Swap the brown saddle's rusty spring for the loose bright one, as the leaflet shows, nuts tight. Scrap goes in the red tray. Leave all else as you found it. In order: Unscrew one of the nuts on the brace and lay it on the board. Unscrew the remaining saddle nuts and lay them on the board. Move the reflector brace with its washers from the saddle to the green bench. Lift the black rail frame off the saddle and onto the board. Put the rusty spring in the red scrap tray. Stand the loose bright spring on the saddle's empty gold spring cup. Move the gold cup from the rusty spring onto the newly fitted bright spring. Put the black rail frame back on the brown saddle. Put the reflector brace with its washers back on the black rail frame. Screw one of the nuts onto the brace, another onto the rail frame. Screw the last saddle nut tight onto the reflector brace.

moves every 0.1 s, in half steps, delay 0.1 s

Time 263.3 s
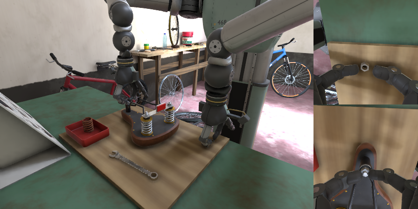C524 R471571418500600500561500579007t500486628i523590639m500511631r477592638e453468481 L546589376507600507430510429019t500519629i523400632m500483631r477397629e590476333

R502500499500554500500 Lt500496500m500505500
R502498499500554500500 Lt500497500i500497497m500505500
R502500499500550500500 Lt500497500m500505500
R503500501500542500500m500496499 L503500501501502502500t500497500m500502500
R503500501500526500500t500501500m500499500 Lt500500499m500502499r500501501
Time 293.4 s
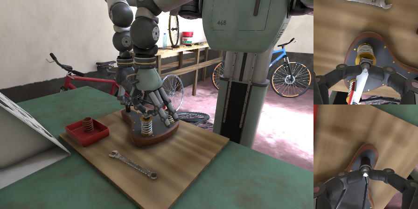C524 R471572418500600500529500596008t500486629i523594636m500512630r477596635e454467481 L492564376500600500424500565008t500513628i523408638m500487630r477408638e560463360

R503500501500518500500t500505498i500495503m500493497 L503500501498608501500i500504503
R503500501500516500500t500505497i500494504m500492496 L503500501501608502500i500505503r500503501
R503500501500516500500t500506497i500494504m500491496r500496502 L504500500501604502500i500504502r500503502
R503500501500516500500i500493504m500491495r500495503 L504500500500594500500i500501500r500504502
R503500501500514500500t500505497i500496502m500492496r500497502 L504500500498580501500t500496498i500499500m500508496r500503502
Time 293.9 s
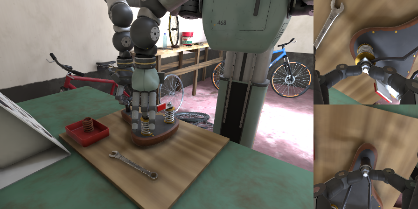C524 R471572418500600500543500590007t500486629i523587641m500512630r477590639e453468481 L492564376500600500512500599008t500513628i523415642m500487630r477413641e559455365

R503500501501510502500t500502499i500501499m500497499r500501499 L504500500500552500500t500499499m500503499r500501500
Rt500499500i500505497m500501500r500503498 L504500500500524500500t500501500m500499500r500498499
Rr500503498
Rt500498500 Lt500501500m500498500
Rm500502500 Lt500502500
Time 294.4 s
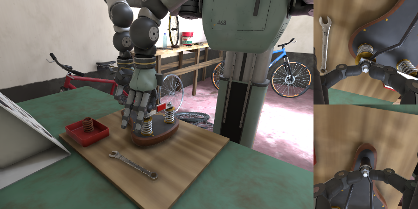C524 R471572418500600500549500587009t500486629i523588640m500512630r477591638e453468481 L492564376500600500544500590010t500514628i523413641m500486630r477412641e558452368

Rt500496500m500504500 Lt500504500m500496500
Rt500493500i500505497m500507500r500504497 Lt500507500i500495496m500494500r500495497
Rt500494500i500509494r500507495 Li500491493m500495500r500491494
Ri500510493r500508494 Lt500504501r500489491
Ri500509493r500507494 Li500489492r500491493
Ri500506495 L503498501501476502500i500491493r500493494
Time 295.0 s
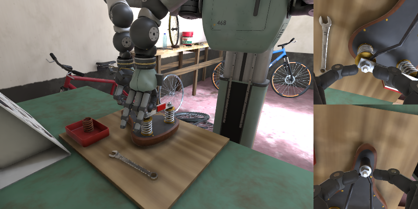C524 R471572418500600500549500587022t500479629i523596635m500519630r477598634e453468481 L492564376500600500544500590022t500520628i523407637m500481630r477405636e559452368

R502498499i500504496r500503497 L502498499500430500500
Rt500505500i500503498m500497500 L502498499500400500500t500496500i500497497m500503500r500495496
R502498499500498500500t500502500m500498499 L502498499500390500500t500498500m500501500
Rt500504499i500498502m500495498r500498502 L503498501502390499500t500497498i500499499m500504498r500499499
Rt500501500i500500501m500498500r500501500 L503498501502388499500t500498500i500497497m500502500r500499499
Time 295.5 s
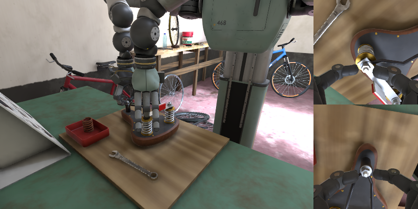C524 R471572418500600500548500588019t500481628i523603629m500518630r477602629e453468481 L492564376499600500481500598019t500519629i523400632m500482630r477399630e560457364

Rt500499500m500499500 L503498501499390498500t500500499i500497497
R503498501500498500500t500502499i500498502m500496499r500497502 L503500501501388497500t500498499i500499499m500504499r500502501
Rt500501501i500500499m500498501r500500499 L502498499502388499500t500499501i500497497m500502501r500499499
R503498501500496500500t500504501m500496501r500502498 L502498499500386500500t500496501m500504501
Rt500504501m500497502 L503498501499412498500m500504501
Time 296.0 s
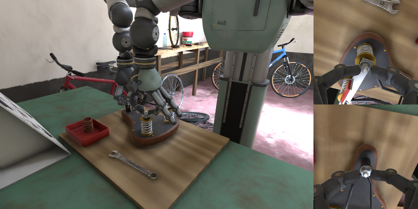C524 R471572418500600500547500588014t500482628i523600631m500514629r477598633e453468481 L492564376500600501405499531014t500517628i523402633m500486629r477399631e560466359

Rt500505500m500496500 L504500503500456500500t500496500m500499500
R503498501498498501500t500504500m500501500 Lt500496500
Rt500504500m500501500 L503500501500500500500t500496500m500498500
R502498499500500500500t500500499m500496498r500502498 Lt500496500
Rt500501498i500502498m500493497r500499500 Lt500500499m500502499
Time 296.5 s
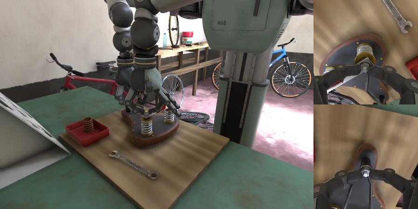C524 R471572418500600499545501589009t500487629i523598633m500513631r477600631e453468482 L492564376499600500400499491010t500513629i523401633m500485630r477397629e560469358

Ri500501500r500498501 L504498500t500499498i500498498m500506497r500504503
Rr500499501 L504498500500510500500i500499499r500506505
R502500499500498500500t500502499i500501499 L504498500500526500500t500498498m500505498r500506505e496490506
Ri500499500 L504500500500552500500i500499499
Rt500503499i500497502m500493497 L504500500499582503500t500497498i500499499m500505498r500504503
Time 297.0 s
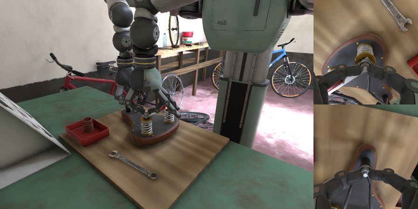C524 R471572418500600500545500590008t500486628i523598633m500511630r477596635e453468481 L492564376500600500400500500008t500513628i523403634m500487630r477402633e560468359

Ri500496503 L504500500499600503500t500496498i500499499
Ri500497503r500499500 L504500498498608501500t500495498i500499499m500506498r500504503
R502500499500518500500t500503498i500497502m500492496r500499501 L502500499498608501500t500495497i500499499m500507497
R502500499500548500500t500504498i500497502m500491496 L504500498501606502500t500494497m500508497r500503502
R502500499500568500500i500499500m500490495r500496503e499504498 L504500498501608502500i500498499m500509496r500503502
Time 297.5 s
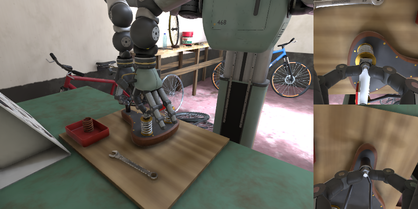C524 R471572418500600500549500587007t500486628i523594636m500511630r477597634e453468481 L492564376500600500438500578008t500513628i523406636m500487630r477406636e560461362

R502500499500576500500t500505497i500498501r500498501 L504500500498610501500t500493496r500503502
R502500499500578500500i500498501m500489494r500499501 L504500500498602501500i500498499m500510495r500503502
R502500499498578501500t500506496i500497502m500488493r500498501 L504500500501590502500t500492495m500511494r500503502
R502500499498568501500i500497502m500486492r500496503 L504500500501568502500t500496498m500506497r500501501
R504500498500552500500t500507496i500497502r500497502e499502498 L504500500500538500500t500501500m500501500r500499499
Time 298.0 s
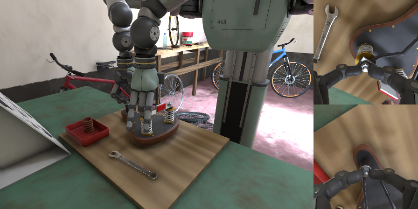C524 R471572418500600500593500537009t500486629i523591638m500512631r477595635e453470482 L492564376500600500527500596008t500513628i523405636m500487630r477410639e559453366

R501500497500536500500t500508496i500497502m500484491r500496502 L503500501500512500500m500499500
R501500497500528500500 L503500501500502500500i500499499
R502500499500520500500t500509495i500497502m500483490r500496502 Lt500502500m500498500
Ri500497502r500495503 Lt500502500m500498500
Rt500510494i500497502m500482489r500495503 Lt500506500i500497498m500494500r500499499
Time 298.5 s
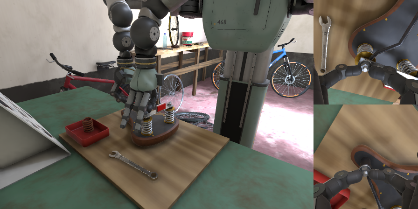C524 R471572418500600500600500504009t500486629i523587640m500512631r477589639e453470482 L492564376500600500544500590009t500513628i523408638m500486630r477410638e559452368

Lt500507500i500496497r500494496
Rt500511493i500497501m500481488r500496502 Lm500496501r500492495
Li500496497r500491493
Rt500509495m500484491 L502498499500492500500i500496497r500494495
Rt500503498i500501500m500494497r500501500 L502498499500454500500i500496497r500497497
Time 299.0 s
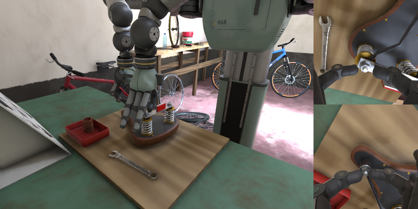C524 R471572418500600500600500503009t500486629i523582643m500512631r477583642e453471482 L492564376500600500544500590022t500520628i523406637m500481630r477401633e558452368

Rt500499500i500502499m500500501r500502499 L502500499500412500500t500497501i500493493m500502500r500496496
Rm500501500 L502500499500392500500t500499501
Rt500498500 L502498499502390499500t500497500i500496496m500503499r500496496
Rt500498500m500502500 L501498502502388499500t500499500i500496496m500501500r500495496
Rt500496500m500504500 L503498501499388498500t500500499m500501500
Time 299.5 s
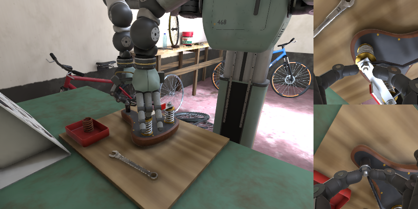C524 R471572418500600500600500503010t500485629i523584642m500513631r477584642e453471482 L492564376500600500470499595019t500519629i523402633m500482630r477402633e559458363

Rm500505500 L503498501499390498500t500498499i500496497m500504498r500497497
L503498501502390499500t500499500i500495496m500501500r500497497
Ri500508496m500502500r500508495 L504498500502390499500t500496501m500504501
Ri500513492r500512493 L504498500500396500500m500504501e497520499
Ri500514490r500512492 L503498501500432500500t500496500e497502504
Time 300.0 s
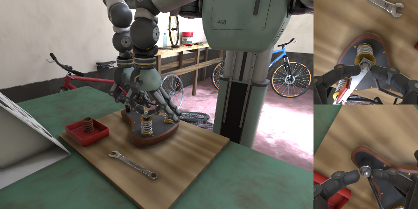C524 R471572418500600500600500503018t500482629i523585641m500518631r477586641e453471482 L492564376500600500402500522015t500518629i523399631m500485630r477401632e560467359

Ri500510492r500511492 L503498501500470500500t500496500m500500499
Ri500507494 Lt500496500m500499500
R502498499500496500500t500498500i500505496m500502500r500507494 Lt500496500
R502498499500470500500r500504496 L503500501500500500500t500496500
R503498501501442502500t500502500m500498500 Lt500500499m500502499
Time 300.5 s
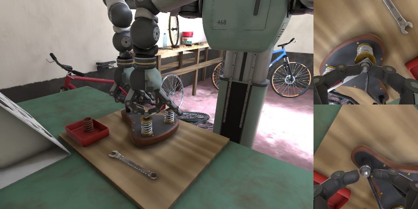C524 R471572418500600500600500505019t500481629i523601630m500518631r477600631e453471482 L492564376499600500401499490009t500513629i523399630m500486631r477401632e560467359

R503498501501432502500t500502500m500498499e501490493 Lt500499498i500501501m500506497r500499499
R503498501500430500500t500504499i500497503m500494498r500498502 Li500503502r500501500
R503498501500430500500t500502500i500500499m500498500r500501500 Lt500498498i500504503r500501501
R503498501500430500500i500499500m500498500r500500501 Li500504503r500501501
R502498499501428502500t500503499i500498502m500495498r500498502 Li500506504
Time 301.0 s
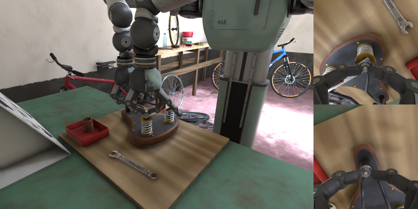C524 R471572418500600500579500561014t500483628i523602630m500515629r477602630e453469482 L492564376499600500401499490008t500513628i523402633m500487630r477404635e560467359

R502498499501428502500t500501501i500502498m500498501r500500499e502490490 Li500506505
R503498501500426500500t500504500m500496501
R503498501500430500500t500504501m500502502
R502498499500456500500t500504500 Li500500499r500501500
Rt500500499m500497498r500503497 Li500498498
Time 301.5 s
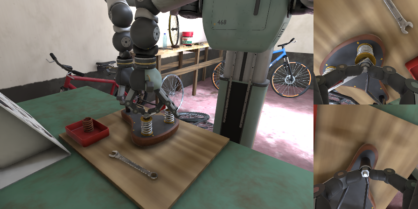C524 R471572418500600500524500597010t500485629i523599632m500513631r477599632e453467481 L492564376499600500401499490008t500512628i523407637m500487630r477403635e560467359

Rt500501498i500501499m500493497r500502498
R504500503501500502500i500499500m500493497r500501500 Lt500498499i500501501r500504503
Rt500502499i500499501r500499500
R502498499500500500500i500499501r500499500
Rt500504498i500499500r500496503
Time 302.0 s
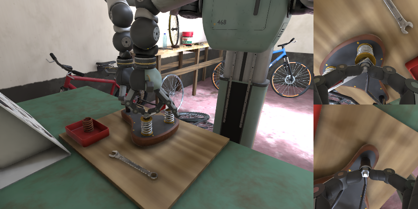C524 R471572418500600500517500598009t500485628i523596635m500512630r477597634e453467481 L492564376499600500401499490008t500512628i523407637m500487630r477407637e560467359

Ri500499501m500493497r500494504 L503498501500502500500
R504498500500498500500t500505498 L503500501500518500500i500499499r500499499
Rt500505497i500497502m500491496r500495503 L504500500500540500500i500498498r500498498
Rt500506497i500499500 L504500500500572500500m500505498
Rm500489495 L504500500499596503500t500497499m500506498e495470516
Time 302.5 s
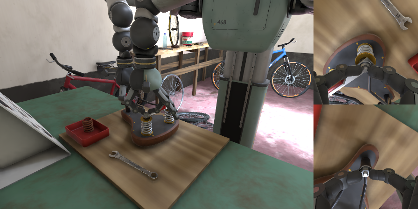C524 R471572418500600500517500599009t500486629i523595636m500512631r477591638e453467481 L492564376500600500400500504008t500512628i523408638m500487630r477408638e560466359

Rt500507496m500489494r500499501e501496493 L504500500499606503500
R503500501500508500500 L504500500498606501500
R502500499500542500500t500509495i500504497m500487493r500498501 L504500498498608501500t500496498i500501501m500506497r500501501
R502500499500580500500 L504500498501610502500e497486513
R502500499500600500500m500485492r500497502 L504500498501608502500
